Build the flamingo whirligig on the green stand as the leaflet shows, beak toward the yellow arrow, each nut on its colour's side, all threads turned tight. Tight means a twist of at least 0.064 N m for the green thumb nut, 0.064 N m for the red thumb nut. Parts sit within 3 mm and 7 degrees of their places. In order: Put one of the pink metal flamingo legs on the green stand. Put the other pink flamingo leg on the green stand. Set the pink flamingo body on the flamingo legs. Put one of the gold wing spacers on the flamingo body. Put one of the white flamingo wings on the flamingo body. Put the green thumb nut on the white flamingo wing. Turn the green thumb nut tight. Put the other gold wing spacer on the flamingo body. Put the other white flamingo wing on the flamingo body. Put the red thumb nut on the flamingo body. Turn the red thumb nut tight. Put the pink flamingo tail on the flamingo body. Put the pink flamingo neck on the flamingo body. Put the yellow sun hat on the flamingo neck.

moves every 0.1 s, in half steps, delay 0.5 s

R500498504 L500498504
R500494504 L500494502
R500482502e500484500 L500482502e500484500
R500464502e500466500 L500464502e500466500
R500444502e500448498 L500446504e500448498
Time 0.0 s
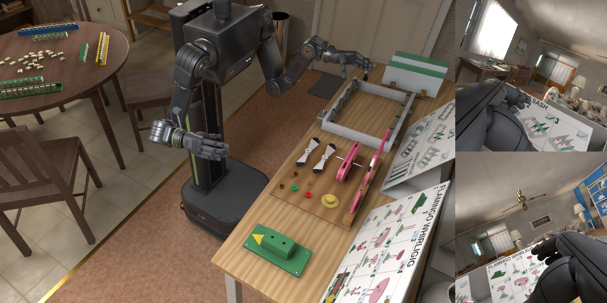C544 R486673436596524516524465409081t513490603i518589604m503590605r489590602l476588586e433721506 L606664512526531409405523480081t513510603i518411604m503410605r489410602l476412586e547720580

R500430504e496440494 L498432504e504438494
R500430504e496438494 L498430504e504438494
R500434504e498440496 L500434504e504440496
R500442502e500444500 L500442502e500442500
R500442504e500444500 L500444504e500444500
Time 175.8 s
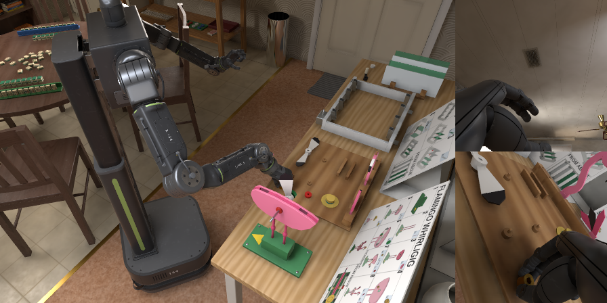C544 R537742449499600499600501493008t513527604i520547606m506549606r492533550l482533545e459677403 L504691582553500415461589476037t513485605i520436606m505436606r492466555l482467550e414672612

R464486470536520472500
R458490469540518473500
R450494465542514473500
R443496454544512475500r499501499
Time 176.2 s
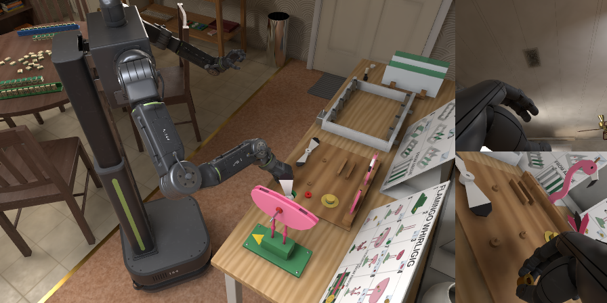C544 R536734447507600506599494487008t513527604i520547606m506549606r492534548l482534543e455673397 L504691582553500415461589476037t513485605i520436606m505436606r492466555l482467550e414672612

R436498434544510475500
R430500411544510477500
R427496389544512475500
R426490373542512475500
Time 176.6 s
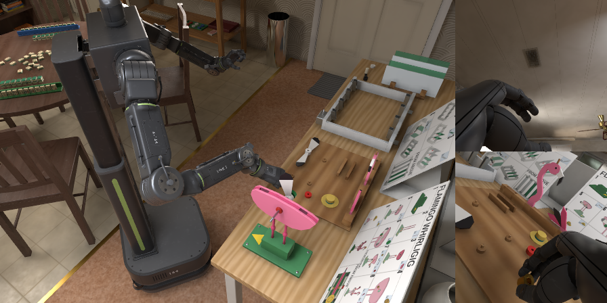C544 R531731443523594525595484474008t513527604i520547606m505548605r492535547l482535543e442672392 L504691582553500415461589476037t513485605i520436606m505436606r492466555l482467550e414672612

R431482365540512473500
R435472361538512472500
R443462366538512470500
R453454371540512469500
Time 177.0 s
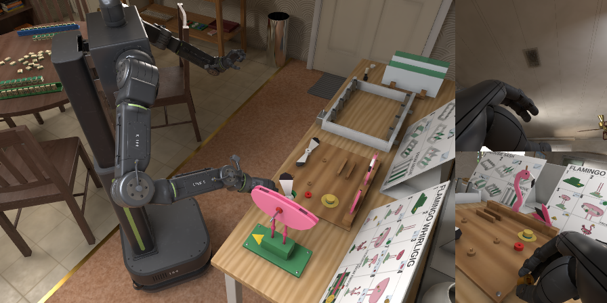C544 R521730432536582545591480465008t513527604i520547606m505548605r491536547l482535543e422671391 L504691582553500415461589476037t513485605i520436606m505436606r492466555l482467550e414672612

R462444377540510469500
R470438382542510469500
R478428384542508469500
R486420385544508471500
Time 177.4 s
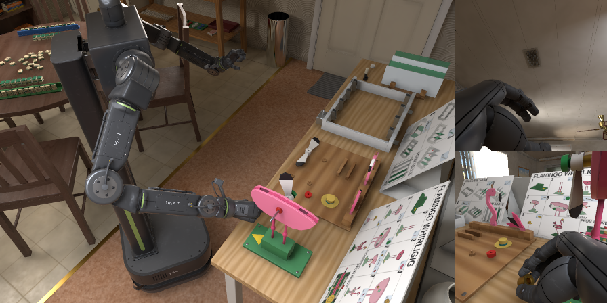C544 R512726411549564559586476454008t513527604i520547606m505548605r491536547l482535543e405669394 L504691582553500415461589476037t513485605i520436606m505436606r492466555l482467550e414672612

R496410385542504475500
R503404390541502481500
R515400399539498487500
R522404415537498490500e542464465
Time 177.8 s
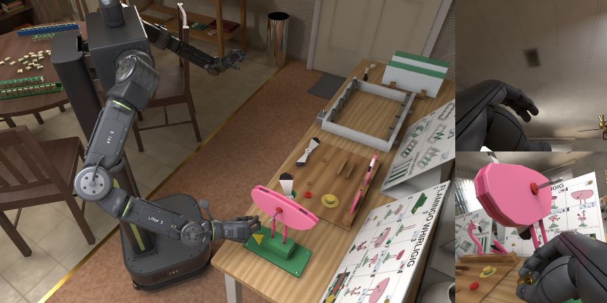C544 R508716393561540568579474444008t513527604i520547606m505548605r491536547l482535543e402668394 L504691582553500415461589476037t513485605i520436606m505436606r492466555l482467550e414672612

R533426454528498494500e534478478
R536452494
R529476514508500499500
hold
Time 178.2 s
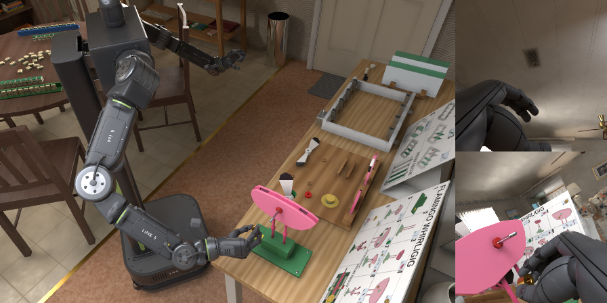C544 R508701375565517574576479438008t513527604i520547606m505548605r491536547l482535543e407663389 L504691582553500415461589476037t513485605i520436606m505436606r492466555l482467550e414672612

R504496506
Ri498493498m501496499r500501500
hold
hold
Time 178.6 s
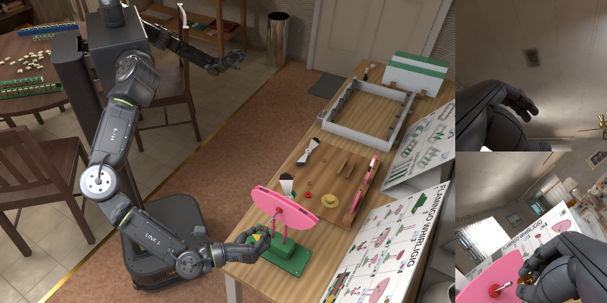C544 R514691371565506576576485437008t513527604i520547606m505548605r491536547l482535543e412660386 L505691582553500415461589476037t513485605i520436606m505436606r492466555l482467550e414672612

hold
hold
R498498502
hold
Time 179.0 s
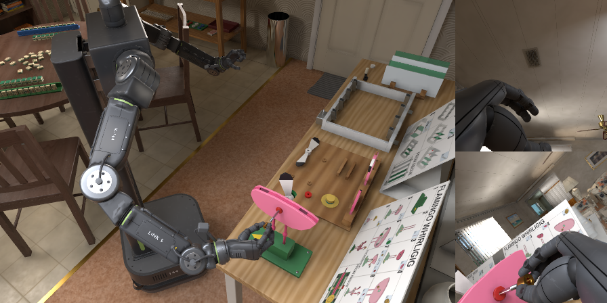C544 R514690371565506576576485437008t513527604i520547606m506549606r491536547l482535543e412660386 L504691582553500415461589476037t513485605i520436606m505436606r492466555l482467550e414672612

hold
R498500504
R499500508
R503500510
R505498510
R503498510
R503498508
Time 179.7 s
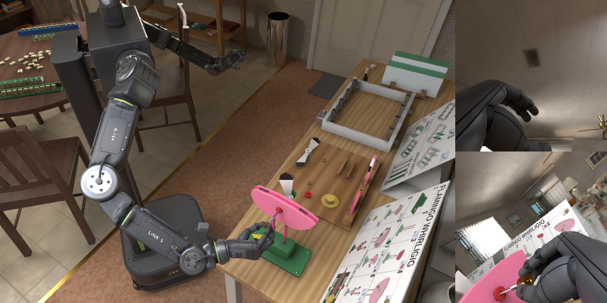C544 R514690371565506576576485436008t513527604i520547606m506549606r491536547l482535543e412660386 L504691582553500415461589476037t513485605i520436606m505436606r492466555l482467550e414672612

R503498508t503510498i499493497m499495498
R503498508500498498500
R505498510
R507500513502498498500
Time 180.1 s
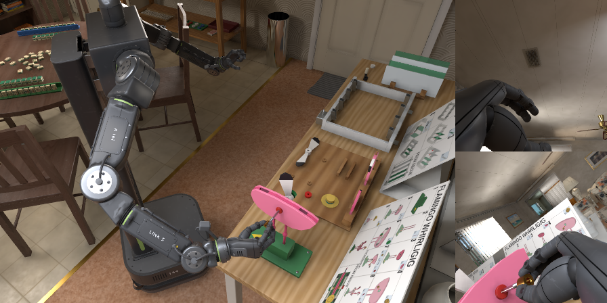C544 R515691373565506576576485436008t513527604i520547606m506549606r491536547l482535543e412661386 L504691582553500415461589476037t513485605i520436606m505436606r492466555l482467550e414672612

R507500513502498498500
R507498513
R507498513
R507498515
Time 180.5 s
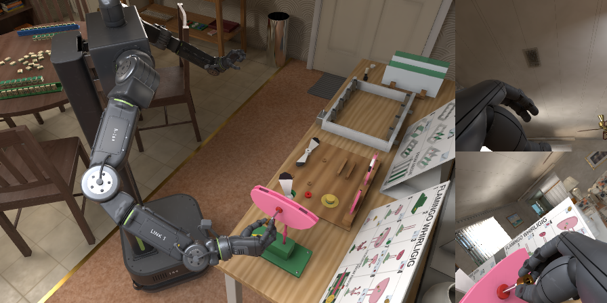C544 R516691374564506576576485437008t514527605i520546606m505548605r491536547l482535543e412661387 L504691582553500415461589476037t513485605i520436606m505436606r492466555l482467550e414672612

R507498515
R507500513t501510497
R507498513
R507498513
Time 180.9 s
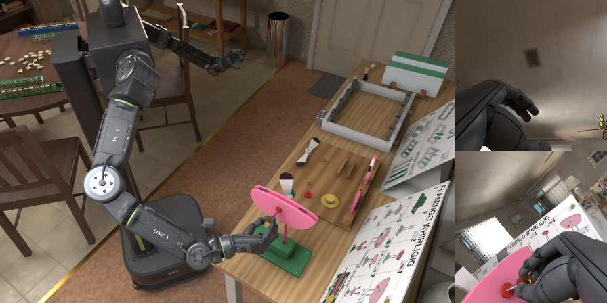C544 R518691376564504577576485437008t514527605i520546606m505548605r491536547l482535543e413662387 L505691582553500415461589476037t513485605i520436606m505436606r492466555l482467550e414672612

R507498513
R507498513
R505498512
R505498512
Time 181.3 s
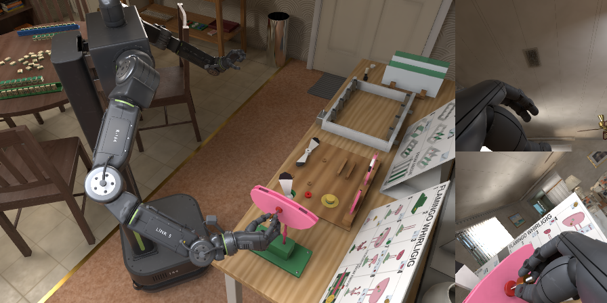C544 R519691378564504577576485437008t514527605i520546606m505548605r491536547l482535543e414663387 L504691582553500415461589476037t513485605i520436606m505436606r492466555l482467550e414672612

R505500512
R507500513
R505498510
hold
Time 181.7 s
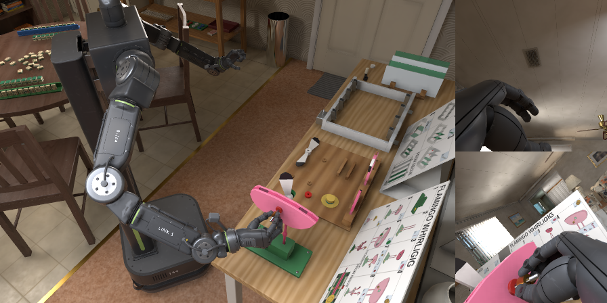C544 R521691380564504577576485437008t513527605i520546606m505548605r491536547l482535543e414663387 L505691582553500415461589476037t513485605i520436606m505436606r492466555l482467550e414672612

hold
R498498502
hold
hold
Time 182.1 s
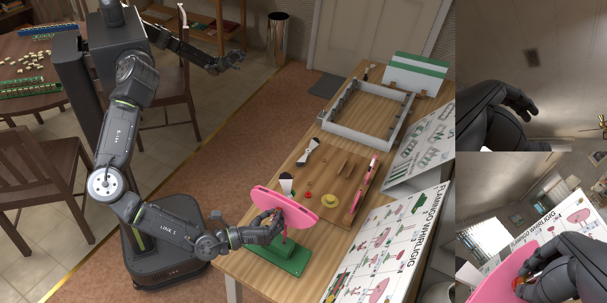C544 R522691382564504577576485437008t513527605i520546606m505548605r491536547l482535543e414664388 L504691582553500415461589476037t513485605i520436606m505436606r492466555l482467550e414672612

Rt500506499i499496499m500498499
Rt500501500i500499500m500499500
Rt500499500i500501500m500501500
Rt500498500i500502500m500502500
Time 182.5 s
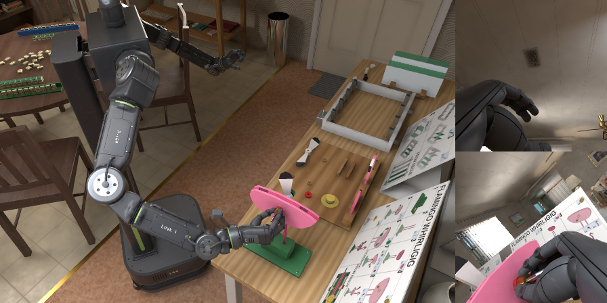C544 R523691382564504577576485437008t513527605i520546606m505548605r491536547l482535543e414664388 L504691582553500415461589476037t513485605i520436606m505436606r492466555l482467550e414672612

Rt500498500m500502500
Rt500497500i500503500m500503500
Rt500493499i500510499m500508499r500500501l500499501
Rt500489499i499515499m500513499r500498505l500498504
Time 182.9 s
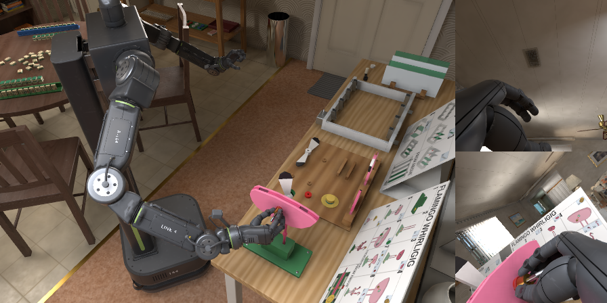C544 R523691382564504577576485437010t513526605i521547606m505549606r491536547l482535543e414664388 L504691582553500415461589476037t513485605i520436606m505436606r492466555l482467550e414672612

Rt500492500m500511500r500499503l500499503
Rt500496500r500498505l501499503
Ri500502500r500499504l501500504
Rr500499504
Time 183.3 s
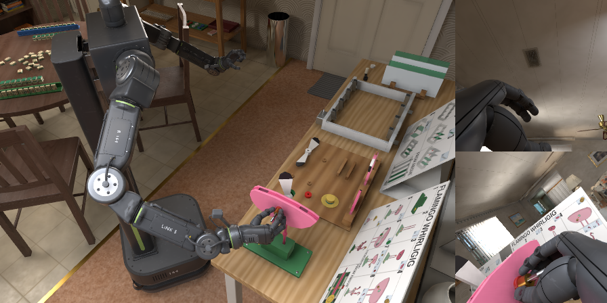C544 R523691383564504577577485437018t513522605i521551606m505553605r491536547l482535543e415664388 L505691582553500415461589476037t513485605i520436606m505436606r492466555l482467550e414672612

Rr500500502l500500503
Rr500500501
R491498491r500500501
R476498474
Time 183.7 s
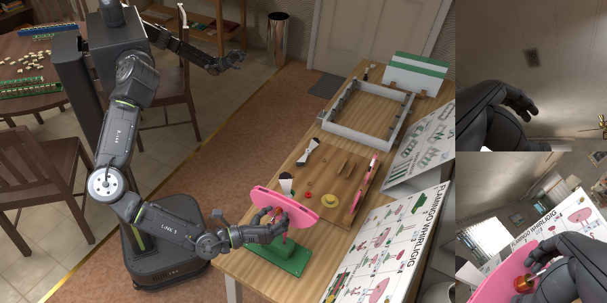C544 R523691382564504577576485437037t513515605i520564605m505563605r492534553l482533547e414664388 L505691582553500415461589476037t513485605i520436606m505436606r492466555l482467550e414672612

R457504461498500500500
R440518462496502502500
R435540484490506505500
R439568518483508509500
R446588553477510512500
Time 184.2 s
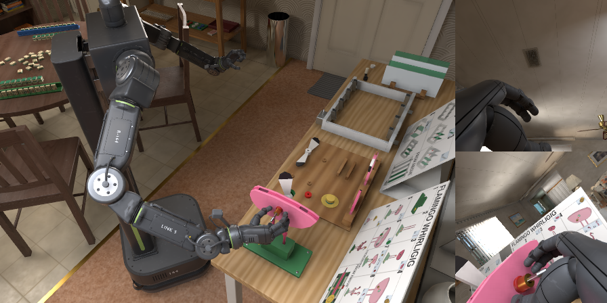C544 R522691382564504577576485437037t513515604i520564605m505564605r492534555l482533550e414664387 L505691582553500415461589476037t513485605i520436606m505436606r492466555l482467550e414672612

R457596577475508514500
R470594594475506516500
R483586603475502518500
R498578612473500520500
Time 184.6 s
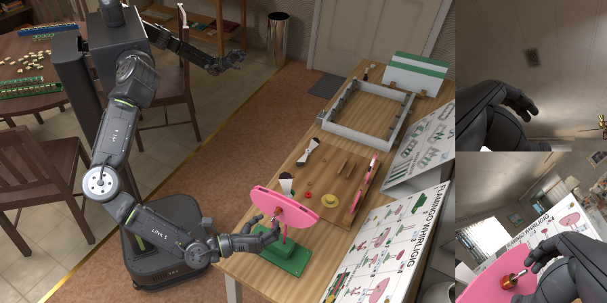C544 R514695377565508576576484437037t513515604i520564605m505564605r492534555l482533550e409663389 L504691582553500415461589476037t513485605i520436606m505436606r492466555l482467550e414672612

R514570617473496520500
R530560620472494522500
R542550621474492522500
R552540622474492524500
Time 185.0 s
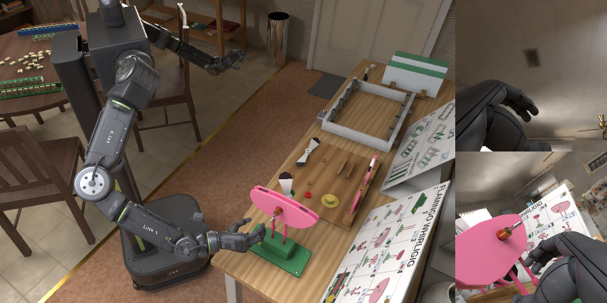C544 R507710389567523570574481435037t513515604i520564605m505564605r492534555l482533550e401670396 L504691582553500415461589476037t513485605i520436606m505436606r492466555l482467550e414672612

R560530622472492522500
R566522621472492522500
R572514619471492520500
R574506619471494520500e592530502
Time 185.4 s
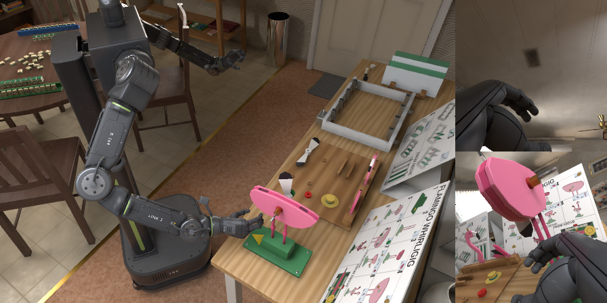C544 R510722407563540566577481439037t513515604i520564605m505564605r492534555l482533550e401676401 L504691582553500415461589476037t513485605i520436606m505436606r492466555l482467550e414672612

R578500618469496520500e606530507
R582492616467496518500
R585488612467498518500
R587484612467496518500
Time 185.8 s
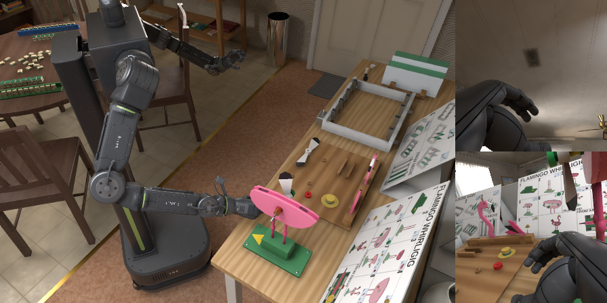C544 R520728427554557562582482445037t513515604i520564605m505564605r492534555l482533550e410682403 L504691582553500415461589476037t513485605i520436606m505436606r492466555l482467550e414672612

R587482612467496520500
R589482612464494522500
R589484612464492524500
R589484610464488526500
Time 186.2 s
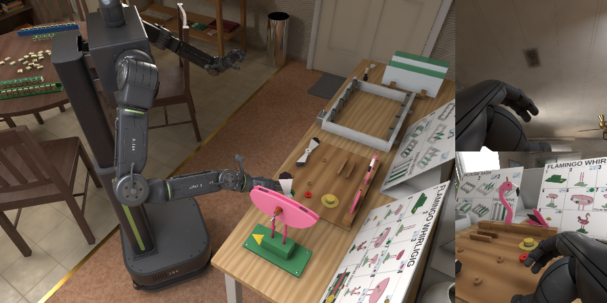C544 R532729445546572552585482450037t513515604i520564605m505564605r492534555l482533550e428687406 L504691582553500415461589476037t513485605i520436606m505436606r492466555l482467550e414672612

R585486606464486528500e641486602
R578488599464484530500e633474605
R570490589464484530500e621464608
R561494578464484530500e605456609
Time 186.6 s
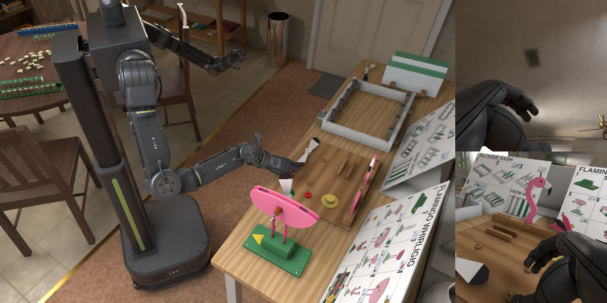C544 R547728463537585538588482455037t513515604i520564605m505564605r492534555l482533550e449691417 L504691582553500415461589476037t513485605i520436606m505436606r492466555l482467550e414672612

R552496568466486530500e593450608
R538508555470488528500
R526528538479492521500
R513538521487494513500
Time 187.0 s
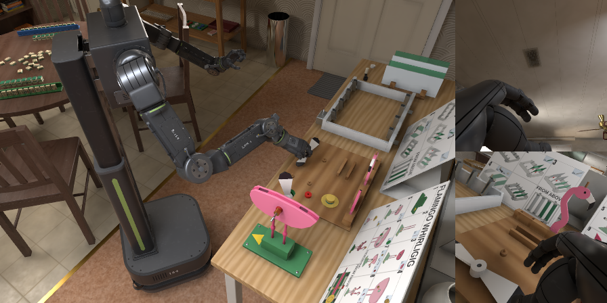C544 R560727479521595521593488465037t513515604i520564605m505564605r492534555l482533550e471689433 L505691582553500415461589476037t513485605i520436606m505436606r492466555l482467550e414672612

R503532508
hold
hold
hold
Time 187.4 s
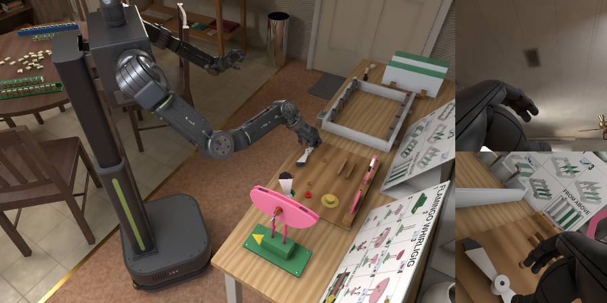C544 R567728489505600506596496473037t513515604i520564605m505564605r492534555l482533550e481683446 L504691582553500415461589476037t513485605i520436606m505436606r492466555l482467550e414671612

hold
hold
hold
hold
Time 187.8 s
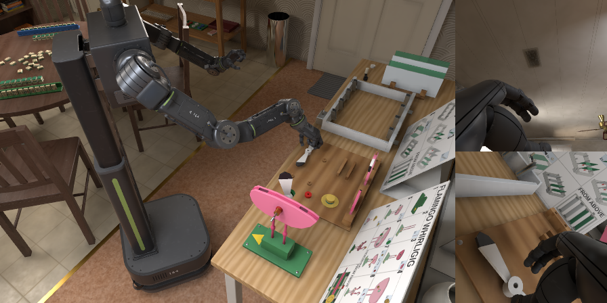C544 R569733492499600500597501475037t513515604i520564605m505564605r492534555l482533550e484681452 L504691582553500415461589476037t513485605i520436606m505436606r492466555l482467550e414671612

R498500496
hold
hold
R498498498
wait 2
R498510498
R498524500500500498500
R498532500
R498532500
R498526500
R498520498
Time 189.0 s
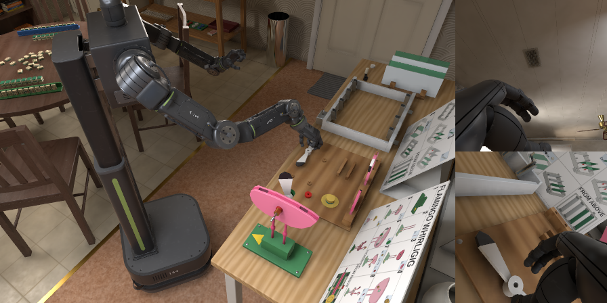C544 R569733491499600500597501475037t513515604i520564605m505564605r492534555l482533550e484681452 L504691582553500415461589476037t513485605i520436606m505436606r492466555l482467550e414672612

R498512498
hold
hold
hold
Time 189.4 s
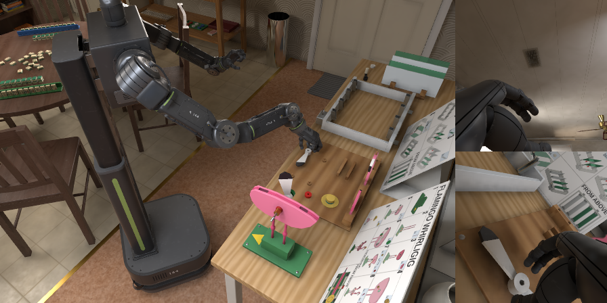C544 R569738491500600500597500475037t513515604i520564605m505564605r492534555l482533550e484681454 L504691582553500415461589476037t513485605i520436606m505436606r492466555l482467550e414671612

Rt500503500i500498500m500497500
Rt500505500i500495500m500495500
Rt500505500m500495500
Rt500505500i500495500m500495500
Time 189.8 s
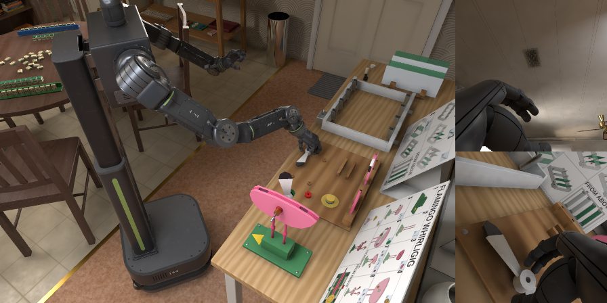C544 R569740491500600500597500475037t513515604i520564605m505564605r492534555l482533550e484681455 L504691582553500415461589476037t513485605i520436606m505436606r492466555l482467550e414671612

Rt500504500i500495500m500495500
Rt500504500i500495500m500495500
Rt500504500i500495500m500495500
Rt500504500i500495500m500494500
Rt500501500i500499500m500499500
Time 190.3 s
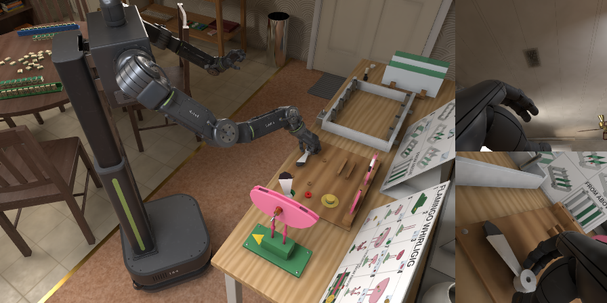C544 R569740491500600500597500475028t513519605i520559605m505559605r492534555l482533550e484681455 L504691582553500415461589476037t513485605i520436606m505436606r492466555l482467550e414672612

Rt500506498i499498499m500498498r500500499l500500499
Rt501511497i499496498m500496497r500500497l501500498
Rt501513496i499494498m500494497
Rt501511497l501500498
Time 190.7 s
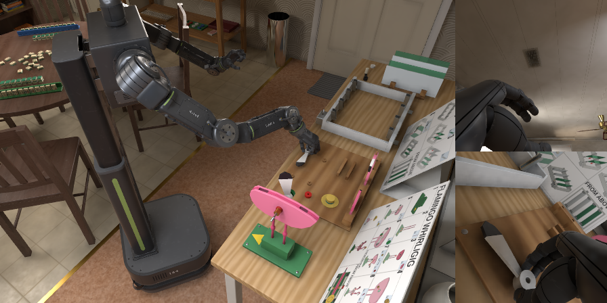C544 R569740491500600500597500475019t513523605i520554606m505554606r492534555l482533550e484681455 L504691582553500415461589476037t513485605i520436606m505436606r492466555l482467550e414671612

Rt501511497r500500498l501500498
Ri499493498r500500498
Rr500500498l500500498
hold
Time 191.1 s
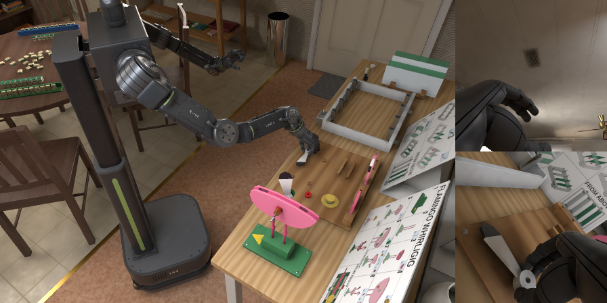C544 R569740491500600500597500475017t513524604i520554605m505553605r492534554l482533549e484681455 L504691582553500415461589476037t513485605i520436606m505436606r492466555l482467550e414672612

Rr500500498l500500498
hold
R498486498
R498464498r500501498l500501499
R495438492506502498500
R485418481516504495500
R472410466529506492500
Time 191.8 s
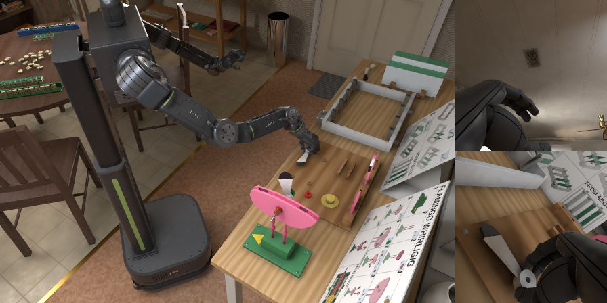C544 R569740491500600500597500475017t513524604i520554605m505553605r492534550l482533545e484681455 L504691582553500415461589476037t513485605i520436606m505436606r492466555l482467550e414671612

R459408449537510488500e457522395
R446408432543510487500
R437406422545512487500r500501499l500501499
R429406417545510487500
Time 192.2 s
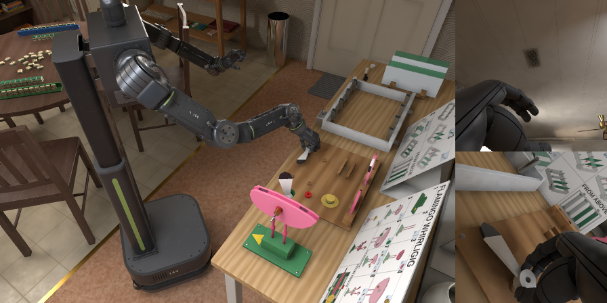C544 R569734491501600502597500475017t513524604i520554605m505553605r492534548l482534544e483682451 L504691582553500415461589476037t513485605i520436606m505436606r492466555l482467550e414671612

R426404413543510487500
R422404413539510487500
R420406414539510489500
R417406416537508490500
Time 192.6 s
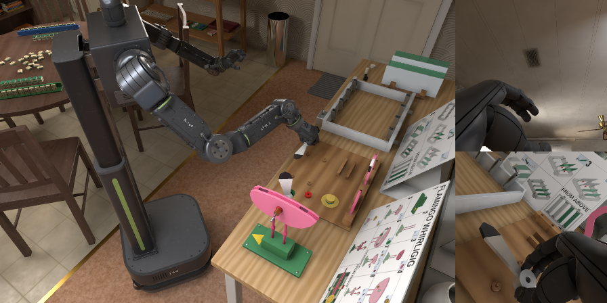C544 R564722485507598518596499471017t513524604i520554605m505553605r492534548l482534544e478685438 L504691582552500415461589476037t513485605i520436606m505436606r492466555l482467550e414672612

R415408418537506492500
R413408418537506492500
R413410418537506492500
R414414414537506492500
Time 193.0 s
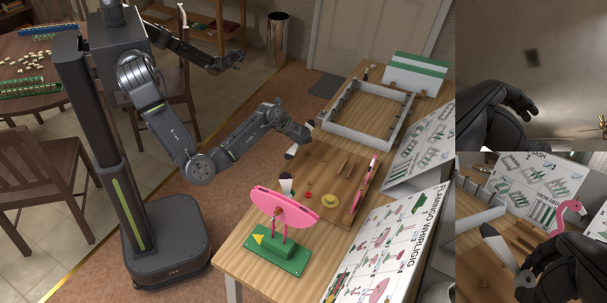C544 R552705471517589542593499464017t513524604i520554605m505553605r492535547l482535543e461685415 L504691582552500415461589476037t513485605i520436606m505436606r492466555l482467550e414672612

R412420408536506494500
R415430400534508494500
R415438394530508494500
R417448386527510492500
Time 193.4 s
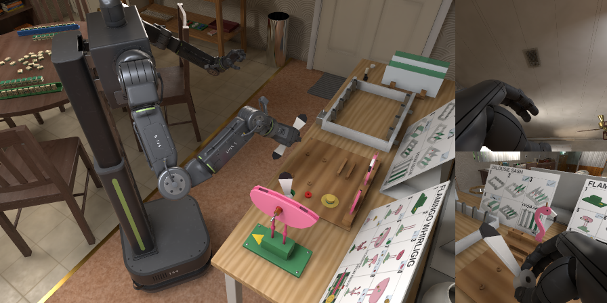C544 R540692460522579557592502461017t513524604i520554605m505553605r492535547l482535543e449683404 L504691582552500415461589476037t513485605i520436606m505436606r492466555l482467550e414672612

R420458380525512492500
R424468375525514490500
R427476369523516490500
R431486365523516488500
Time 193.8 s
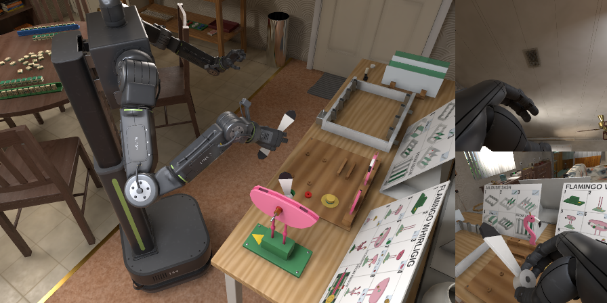C544 R525677444528564572590507458017t513524604i520554605m505553605r492535547l482535543e425680398 L504691582553500415461589476037t513485605i520436606m505436606r492466555l482467550e414672612

R433496363523518486500
R441508362525518484500
R449520358527518484500
R463534359529516484500
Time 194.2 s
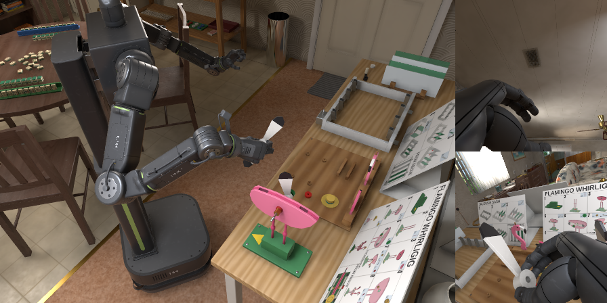C544 R513670426535552578588509454017t513524604i520554605m505553605r492535547l482535543e408679402 L504691582553500415461589476037t513485605i520436606m505436606r492466555l482467550e414672612

R479550360531514484500
R497564365533512484500
R519576373535510486500
R538584388535508488500
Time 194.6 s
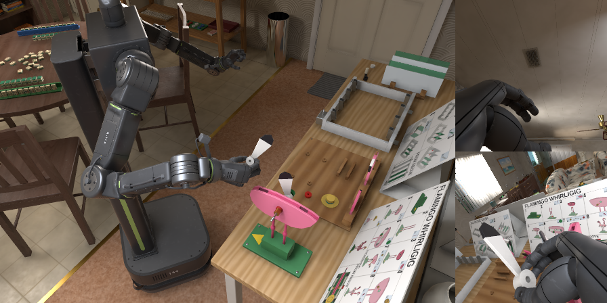C544 R504669405546539580584509447017t513524604i520554605m505553605r492535547l482535543e400681408 L504691582553500415461589476037t513485605i520436606m505436606r492466555l482467550e414672612

R555588403535508490500
R560576438530506494500
R557554480520504497500
R543530511
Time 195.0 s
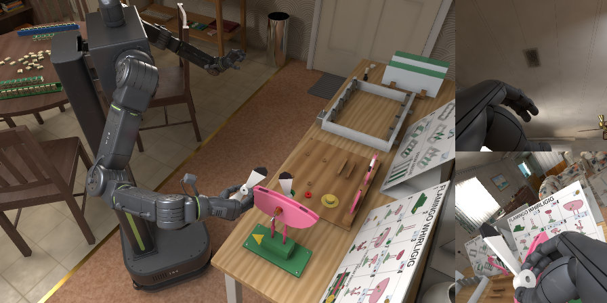C544 R502676383554521582582512443017t513524604i520554605m505553605r492535547l482535543e407685408 L504691582553500415461589476037t513485605i520436606m505436606r492466555l482467550e414672612

R525514518504502500500
hold
hold
hold
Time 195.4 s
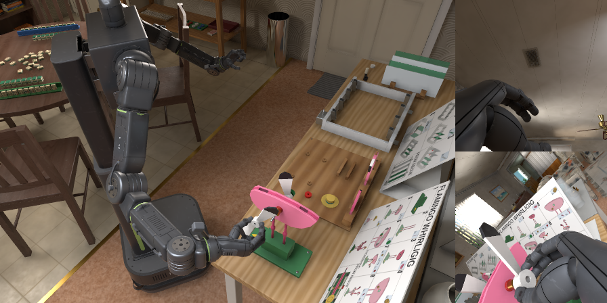C544 R510688369556502582581518444017t513524604i520554605m505553605r492535547l482535543e422686405 L505691582553500415461589476037t513485605i520436606m505436606r492466555l482467550e414672612

hold
R500500502
R502500506
R505500510
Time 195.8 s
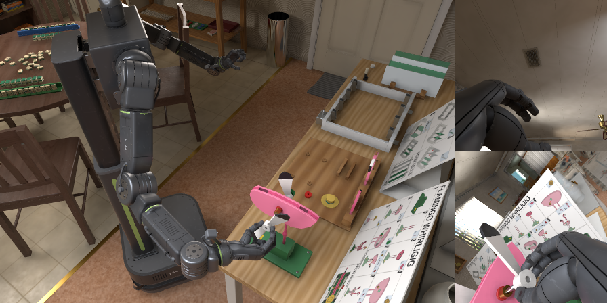C544 R515690371557500582581519444017t513524604i520554605m505553605r492535547l482535543e424687406 L504691582553500415461589476037t513485605i520436606m505436606r492466555l482467550e414672612

R505500510
R505500508
R503498508
R503498508
R503498510500502500500
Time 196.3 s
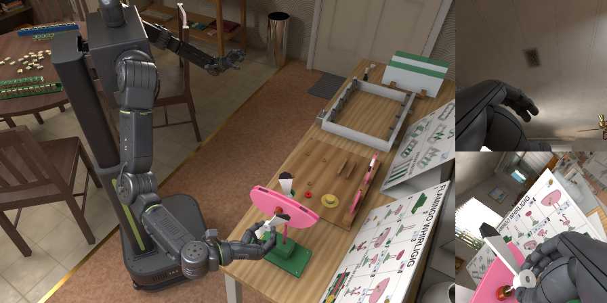C544 R515691371557500582580519444017t513524604i520554605m505553605r492535547l482535543e424687406 L504691582553500415461589476037t513485605i520436606m505436606r492466555l482467550e414672612

R505498510m500495499r499501500
R505498512500502500500
R505498514500502500500
R505500514
